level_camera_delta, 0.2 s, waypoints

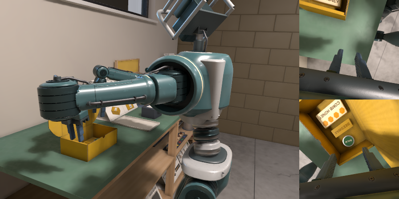R -244 356 1127, -6 100 0, -71 -4 71, 63. L -262 364 828, 8 98 15, 91 -1 -42, 30. Base. Camera 526, 1 24 97, 100 -5 0

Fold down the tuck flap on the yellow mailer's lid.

R498479496499520504500
